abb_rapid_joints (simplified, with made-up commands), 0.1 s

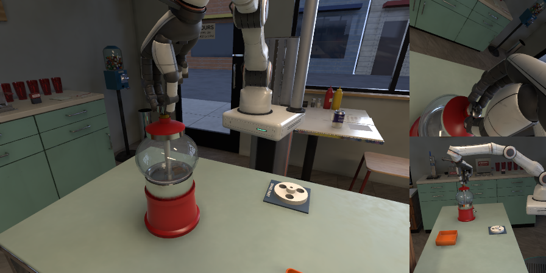R joints -20 45 46 -85 139 65, 700 107 328, 0 0 -100, -23 -97 0, 27, tips 22 43 177, 34 90 178, 9 91 178, -14 57 93, -30 55 85. Torso joints 589. Base. Camera 1019 505 450, -70 -61 -38, -65 76 -1
MoveAbsJ [-20.3,45.4,45.7,-85.0,138.8,65.3], v10, fine, tool0;
g_MoveTo 26.9;
Set_thumb [21.6,42.6,177.3];
Set_index [34.3,90.3,178.5];
Set_middle [9.3,91.2,178.2];
Set_ring [-13.9,57.5,93.4];
Set_little [-30.1,55.3,84.6];
Set_torso [588.6];
Set_base [0.0,0.0,0.0];

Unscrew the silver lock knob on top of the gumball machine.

MoveAbsJ [-20.3,45.5,45.7,-85.1,138.9,65.1], v10, fine, tool0;
g_MoveTo 0.0;
Set_thumb [23.6,69.4,167.7];
Set_index [31.7,76.9,173.9];
Set_middle [8.3,78.9,172.7];
Set_ring [-13.9,57.5,90.4];
Set_little [-29.5,55.8,81.6];
